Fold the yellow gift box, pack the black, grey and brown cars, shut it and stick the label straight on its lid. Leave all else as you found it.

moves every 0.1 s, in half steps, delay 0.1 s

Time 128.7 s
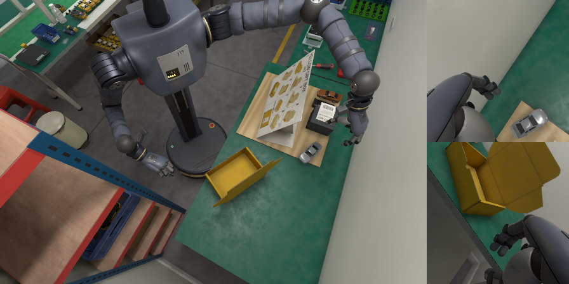C566 R433723314514593467596478480025t515527624i523567625m506567625r490540566l479540559e361702397 L607680339479596517439474575083t515502624i524404625m506404625r490460566l479461559e579615425

R497500500 L526500557501490502500 B500500476
R497500500500502500500 L526500557501490502500 B500500475
R497500500 L526500557500490500500 B500500475
L526498557500490500500 B500500476
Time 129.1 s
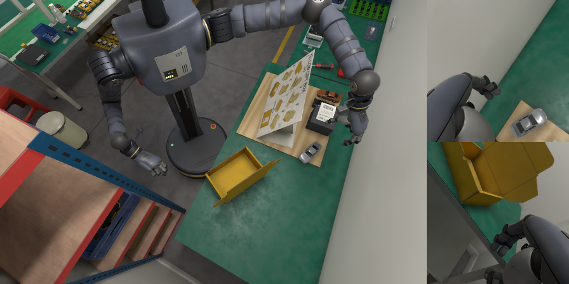C566 R425723315512593466594478473025t515527624i523567625m506567625r490540566l479540559e359702403 L607680339479596517439473575083t515502624i524404625m506404625r490460566l479461559e580617426

L527498559500490500500 B500500476
L529500561500490500500 B500500475
L527500559500492500500 B500500475
L527500559502492499500 B500500476
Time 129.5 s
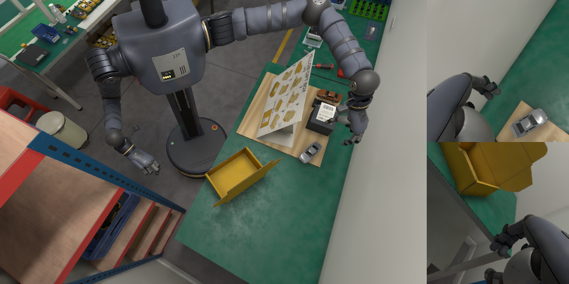C566 R416723317509593465591478465025t515527624i523567625m506567625r490540566l479540559e357702410 L607679339479596516439474575083t515502624i524404625m506404625r490460566l479461559e582620427

L527500559502490499500 B500500476
L527500559500490500500 B500500476
L526500557500490500500 B500500476
L526500557501490502500 B500500477
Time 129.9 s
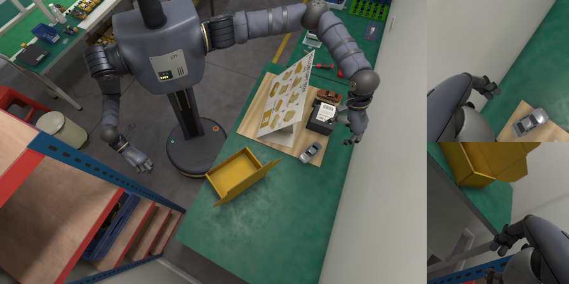C566 R408723319506593464588478458025t515527624i523567625m506567625r490540566l479540559e357702416 L608679340480596517439474575083t515502624i524404625m506404625r490460566l479461559e582624428

R502500499 L526500557501490502500 B500500477
L526500557500490500500 B500500477
L527500555500490500500 B500500477
L524500554500492500500 B500500478
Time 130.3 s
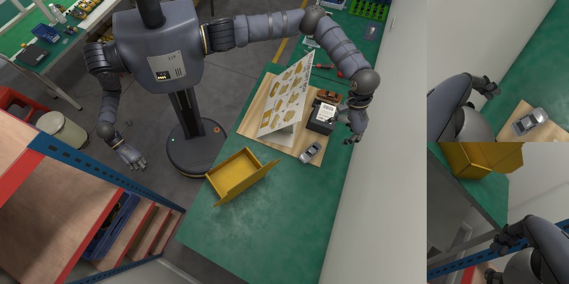C566 R401723321504593464585478452025t515527624i523567625m506567625r490540566l479540559e356703422 L608679340479596517439474574083t515502624i524404625m506404625r490460566l479461559e582630428

R503500500500498500500 L524500554502492499500 B500500479
L524500554502492499500 B500500480
R502500499 L524500551500492500500 B500500480
R502500499 L523500550500490500500e490532534 B500500481
